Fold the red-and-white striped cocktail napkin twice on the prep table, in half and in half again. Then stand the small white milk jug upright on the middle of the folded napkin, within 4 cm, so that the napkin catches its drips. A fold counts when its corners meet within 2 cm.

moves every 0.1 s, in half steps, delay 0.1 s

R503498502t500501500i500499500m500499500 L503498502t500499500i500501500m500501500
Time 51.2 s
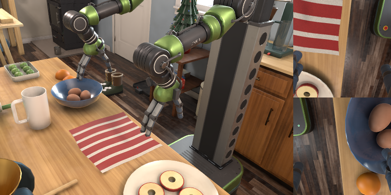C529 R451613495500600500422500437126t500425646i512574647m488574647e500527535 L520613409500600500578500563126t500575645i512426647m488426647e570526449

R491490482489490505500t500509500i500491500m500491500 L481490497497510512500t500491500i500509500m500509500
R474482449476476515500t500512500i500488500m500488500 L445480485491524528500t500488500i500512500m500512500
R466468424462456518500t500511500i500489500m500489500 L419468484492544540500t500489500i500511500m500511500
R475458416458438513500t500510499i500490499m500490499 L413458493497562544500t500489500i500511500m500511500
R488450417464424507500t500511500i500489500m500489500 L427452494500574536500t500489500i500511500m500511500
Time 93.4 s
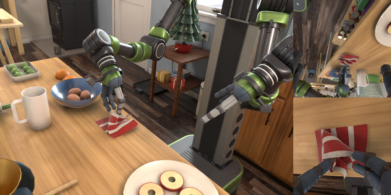C529 R478618433513598483440521577034t500474645i512525647m488525646e511590523 L554591399445577533448500414126t500575645i512426647m488426647e610610454

R470500494
R475500498
hold
R493498500500500500500
R499498502
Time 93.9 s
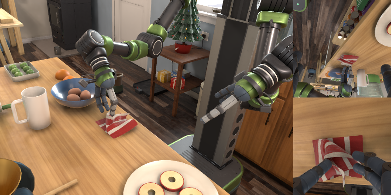C529 R473619432513598483440521577034t500474645i512525647m488525646e508587521 L554591399445577533448500414126t500575645i512426647m488426647e610610454

hold
hold
hold
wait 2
R495500504507500504500t500508500i500492500m500492500
R488502504512500511500t500503499i500498499m500498499
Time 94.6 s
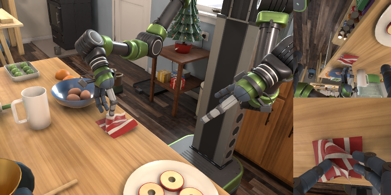C529 R472619432513598484440521577034t500474645i512525647m488525646e507586521 L554591399445577533448500414126t500575645i512426647m488426647e610610454

R482502505519500515500t500512496i500490497m500491498
R478504507522500517500t500505500i500495500m500496500
R477506509524502518500t500502501i500497501m500497501
R478510512522500517500t500500502i500498501m500498501
R478510514520500516500t500502500m500498500
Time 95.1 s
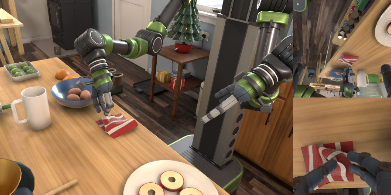C529 R468620433503600497439504579018t500483645i512517646m488518646e507582517 L554591399445577533448500414126t500575645i512426647m488426647e610610454

R480512515519500515500t500513495i500490497m500490497
R481510514517500514500t500503499i500498499m500498499
R484508513516500513500t500508497i500494498m500494498
R489506509511500509500t500493503i500504502m500503502
hold
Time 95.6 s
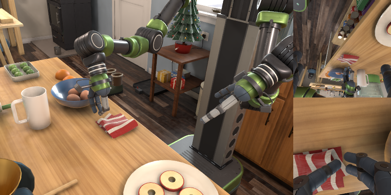C529 R464623435493599509439488578003t500491643i512511645m488512645e507579514 L554591399445577533448500414126t500575645i512426647m488426647e610610454

hold
hold
hold
R502498504500504500500
R504498508498512499500
R510498514498522499500
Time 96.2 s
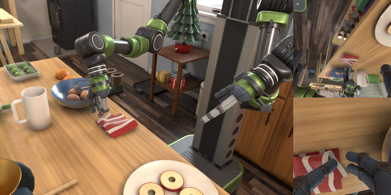C529 R464623436492599511440486579014t500484645i512515647m488515647e507578513 L554591399445577533448500414126t500575645i512426647m488426647e610610454

R515498517498532499500
R517500521498538499500
R519502525496544499500
R520506531496546499500
R522510536496546499500
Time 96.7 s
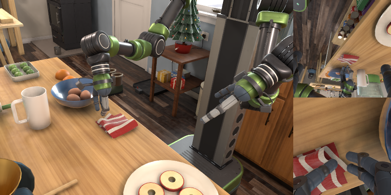C529 R467623439495599511460488591014t500484645i512515647m488515647e510585517 L554591399445577533448500415126t500575645i512426647m488426647e610610454

R521512541498546499500
R521514541498546499500
R519518537498542499500
R514522529498532499500
R508526520500522500500
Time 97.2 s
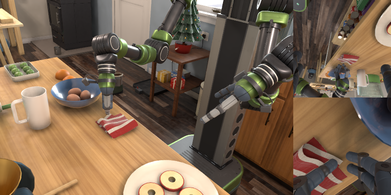C529 R471626446499599510490490599014t500484645i512515647m488515647e516594525 L554591399445577533448500415126t500575645i512426647m488426647e610610454

R504528512
R502526508
R501520506
R501514506
R501510506t500499501
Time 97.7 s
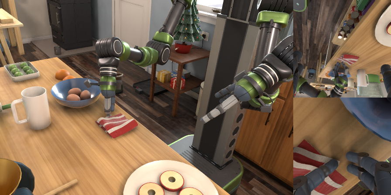C529 R471630447499600510497490599013t500485645i512515647m488515647e518597528 L554591399445577533448500414126t500575645i512426647m488426647e610610454

R501506506
hold
Rt500498502
L501498503
Rt500497502
hold
R501508506
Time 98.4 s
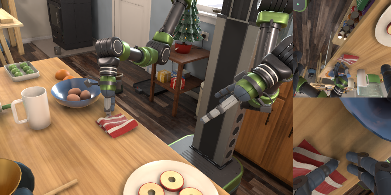C529 R471629447499600510497490599013t500485645i512515647m488515647e518597528 L554591400445577533448500415126t500575645i512426647m488426647e610610454

R504506508501502498500
R508506510501504498500
R510504514503506499500t500497501
R512504515502508501500
R513502513502508501500
R513502513502508501500
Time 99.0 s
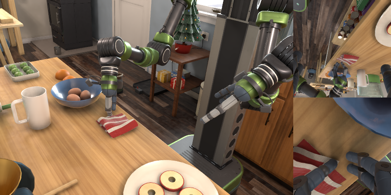C529 R473629448500600510501490600015t500483646i512515647m488515647e519598528 L554591399445577533448500414126t500575645i512426647m488426647e610610454

hold
hold
Rt500499500
R501504506501500498500
hold
Rt500500501
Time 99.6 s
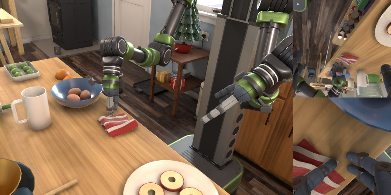C529 R474629449500600510504490599015t500483646i512515647m488515647e520600530 L554591399445577533448500414126t500575645i512426647m488426647e610610454

Rt500501500
R501494503t500491500i500509500m500509500 L491502511499498502500t500491500i500509500m500508500
R500478500t500480499i500517500m500517500 L475508527495498504500t500488500i500512500m500512500
R499464494t500471499i500522500m500522500 L457516543494496506500t500489499i500510499m500510499
R499452487t500479499i500516500 L442522558490494508500t500489499i500510499m500509499
R497456479497490501500t500493500 L435526565490494508500t500488500i500511500m500510500
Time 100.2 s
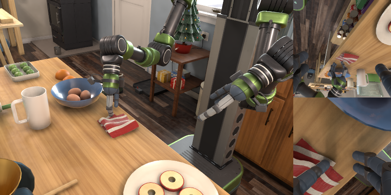C529 R474627449501599510504490599046t500466645i512529647m488529647e520599529 L551593402444577531449498414110t500564646i512437647m488437647e610612457

R496468471496478499500t500502501 L431526567487494508500t500487500i500512500m500511500
R493480459494466498500t500504501 L431526567487494508500t500487500i500512500m500512500
R492488454492462497500t500503500 L431528567487492508500t500488500i500511500m500511500
R492492451489460498500 L431528567489492509500t500488500i500512500m500511500
R492494451489460498500 L430528569489492509500t500488500i500512500m500512500
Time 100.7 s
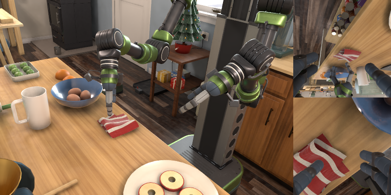C529 R473621443500600508489492599061t500460646i512538647m488538647e516594523 L537598414439576522453488412075t500546645i512454647m488453647e611616472

R492494451489458498500 L429528566489494509500t500488500i500512500m500512500
R492494451491458499500 L428528565489494509500t500488500i500512500m500512500
R488496453491458499500 L426528561489494509500t500488500i500512500m500512500
R480502458492460497500 L424528560490496508500t500488500i500512500m500512500
R475504466492464497500 L424528560489496505500t500488500i500513500m500513500
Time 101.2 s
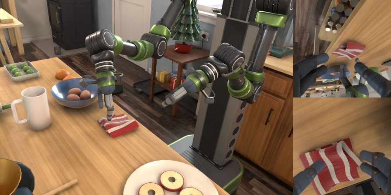C529 R471620432500600502461498592060t500461645i512538647m488538647e511585517 L522604426434574514459479411040t500528645i512471647m488470647e615618484

R475506476495470497500 L423528557489498505500t500495500i500511500m500512500
R480506487495480497500 L422528556489498505500t500495500i500506500m500506500
L421528553491498506500t500499499i500501499m500501499
L419528552491498506500t500494498i500504498m500503498
L419528552492498504500t500500501i500501500m500501500
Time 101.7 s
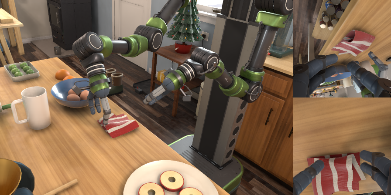C529 R467622427502600499444502583060t500461645i512538647m488538647e506576512 L506610437431572507461472412016t500517645i512484647m488483647e616618487

L419526552492498504500t500496499i500504499m500504499
L419526552492498504500t500492497i500507498m500508498
L424524548491498506500t500501500i500500501m500501500
L433524542492498504500m500498501
L450516532t500505502
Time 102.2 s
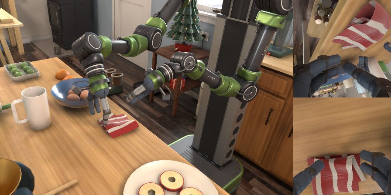C529 R466622427502600498444503583060t500461645i512538647m488538647e506576513 L490616447429570502463466413004t500511643i512490645m488489645e611618487

L471508522496500502500i500498500m500498501
hold
hold
hold
hold
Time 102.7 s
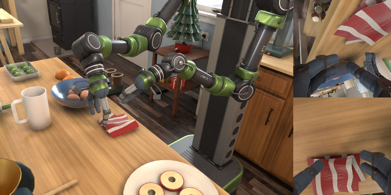C529 R467622427502600498444503583060t500461645i512538647m488538647e506576513 L484618451428569500464463414013t500515645i512486646m488485647e608618487

hold
L500500500
L501500498
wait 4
R502504501498498503500
R501514498496498507500
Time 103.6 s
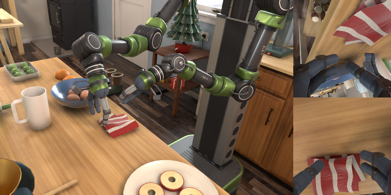C529 R466622427502600498444503583060t500461645i512538647m488538647e506576513 L484618450428569500464463414013t500515645i512486646m488485647e608618487

R501526496494500508500
R500532493494500508500
R502534494
R502530494
R503524495
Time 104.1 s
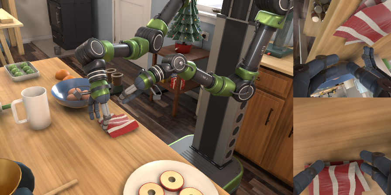C529 R466627425497600495444503583060t500461645i512538647m488538647e507579513 L484618450428569500464463414013t500515645i512486646m488485647e608618487

R504516498499500502500
R503510499
hold
Rm500499500
L500500500
